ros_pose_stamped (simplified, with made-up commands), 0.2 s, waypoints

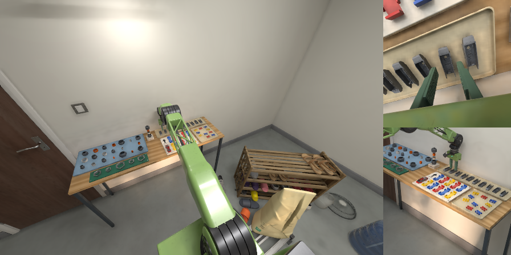R 1162 -89 35, 0 0 -100, 9 100 0, 43. Base. Camera 17 155 930, 71 -36 -61, -45 -89 0
pose: {position: {x: 1.1620, y: -0.0889, z: 0.0347}, orientation: {x: 0.045, y: 0.999, z: 0.000, w: 0.002}}
gripper: {position: 0.0426}
base: {forward: 0.0000, left: 0.0000, turn_left: 0.000}

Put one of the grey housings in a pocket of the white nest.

pose: {position: {x: 1.1611, y: -0.0884, z: 0.0252}, orientation: {x: 0.044, y: 0.999, z: 0.001, w: 0.002}}
